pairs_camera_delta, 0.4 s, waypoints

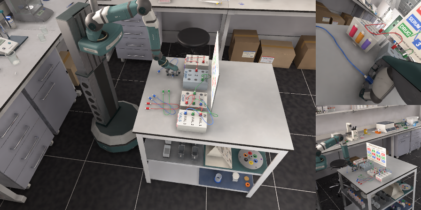R 118 -227 1732, 5 65 76, 99 4 -10, 12, tips 17 28 107, 18 66 108, 7 43 74. Base. Camera 1173, -5 -65 -76

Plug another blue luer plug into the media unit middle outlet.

position x=+0 y=+0 z=+0 rotation rx=+0.1 ry=+0.2 rz=+0.0 grip=-7 thumb thumb_x=+0 thumb_y=+5 thumb_z=+0 index index_x=+0 index_y=-6 index_z=+0 middle middle_x=+0 middle_y=+1 middle_z=-1 | base forward=+0 left=+0 turn_left=+0.0
